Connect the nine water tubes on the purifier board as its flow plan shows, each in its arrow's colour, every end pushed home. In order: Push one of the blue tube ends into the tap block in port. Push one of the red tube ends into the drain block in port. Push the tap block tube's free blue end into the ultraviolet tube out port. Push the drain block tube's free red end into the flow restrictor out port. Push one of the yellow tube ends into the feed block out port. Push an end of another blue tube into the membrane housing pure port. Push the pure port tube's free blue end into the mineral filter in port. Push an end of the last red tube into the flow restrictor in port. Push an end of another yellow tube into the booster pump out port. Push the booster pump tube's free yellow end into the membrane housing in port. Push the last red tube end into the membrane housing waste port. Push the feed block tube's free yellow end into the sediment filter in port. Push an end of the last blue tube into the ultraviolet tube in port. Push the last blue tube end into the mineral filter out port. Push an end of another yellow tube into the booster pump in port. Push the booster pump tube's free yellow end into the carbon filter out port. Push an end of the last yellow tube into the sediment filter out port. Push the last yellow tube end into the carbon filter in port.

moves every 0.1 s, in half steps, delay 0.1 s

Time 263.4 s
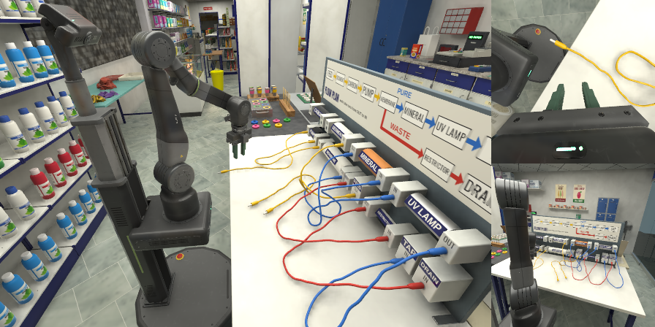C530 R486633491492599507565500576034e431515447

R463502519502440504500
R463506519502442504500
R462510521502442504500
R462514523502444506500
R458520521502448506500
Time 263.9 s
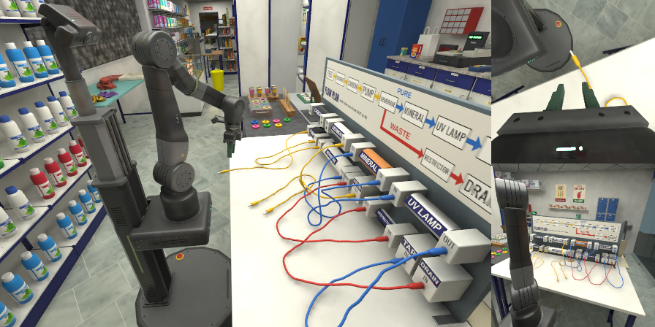C530 R475634497486599501513501599034e432515450

R457530517502452504500
R461534509500464504500
R472530502500484502500
R484522499
R490512497
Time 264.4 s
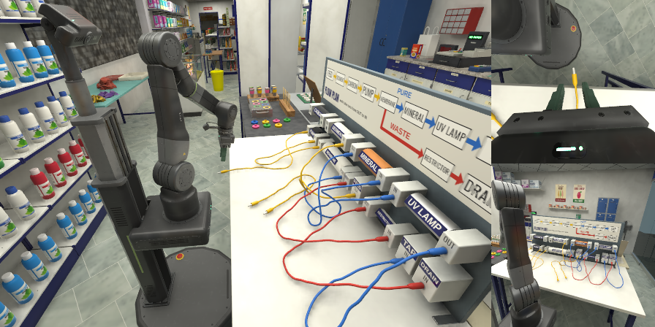C530 R465643500483599497481500598034e433516456

R496506498500500500500
hold
hold
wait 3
R502500500
hold
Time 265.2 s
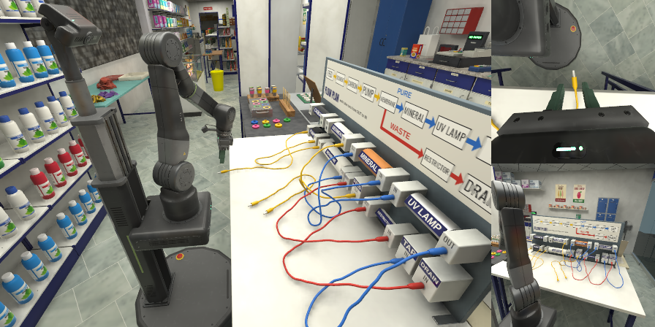C530 R465644500483599496481500598034e434516456

hold
R500500498
hold
R500502498500500502500
R504520500499498508500
R508538503497498512500
R510552505497498514500
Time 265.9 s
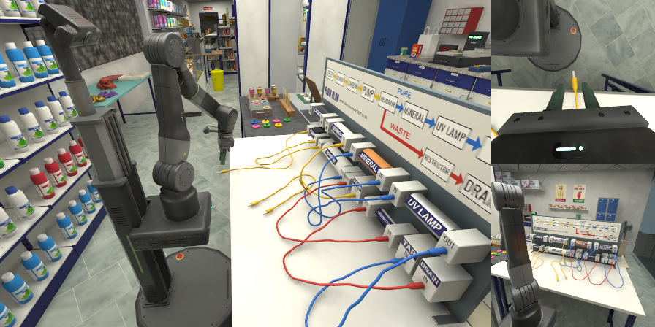C530 R466648500478598495480500598034e438518463

R508558503497498514500
R504550500499498510500
R502534500
R500516498500500500500
hold
